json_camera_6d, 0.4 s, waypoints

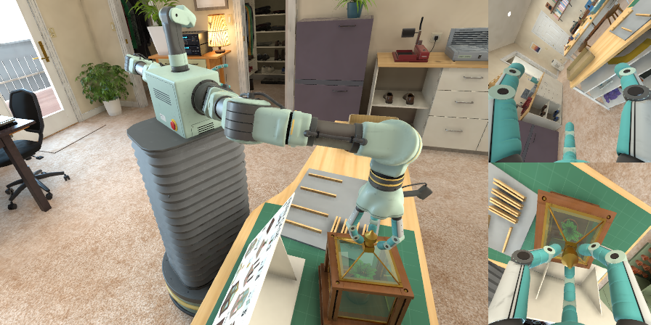R 287 167 615, 7 85 52, -44 50 -75, 32, tips 0 -24 147, 21 12 146, -21 12 147. L -109 -456 1528, 96 20 -21, -29 78 -55, 142, tips 0 82 147, 71 -41 147, -71 -41 147. Base. Camera 740, -7 -85 -52
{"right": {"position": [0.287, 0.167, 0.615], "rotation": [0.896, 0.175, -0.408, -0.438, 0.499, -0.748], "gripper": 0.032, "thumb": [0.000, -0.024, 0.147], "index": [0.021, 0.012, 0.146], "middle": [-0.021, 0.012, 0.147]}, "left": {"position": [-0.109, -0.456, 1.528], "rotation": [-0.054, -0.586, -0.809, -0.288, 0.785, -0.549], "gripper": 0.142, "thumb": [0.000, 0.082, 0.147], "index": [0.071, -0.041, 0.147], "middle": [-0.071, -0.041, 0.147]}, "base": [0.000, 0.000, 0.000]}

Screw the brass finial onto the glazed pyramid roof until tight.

{"right": {"position": [0.287, 0.166, 0.615], "rotation": [0.748, 0.302, -0.590, -0.660, 0.433, -0.614], "gripper": 0.009, "thumb": [0.000, -0.019, 0.147], "index": [0.014, 0.008, 0.147], "middle": [-0.018, 0.010, 0.146]}, "left": {"position": [-0.109, -0.456, 1.528], "rotation": [-0.055, -0.585, -0.809, -0.287, 0.785, -0.549], "gripper": 0.142, "thumb": [0.000, 0.082, 0.147], "index": [0.071, -0.041, 0.147], "middle": [-0.071, -0.041, 0.147]}, "base": [-0.001, 0.000, 0.000]}
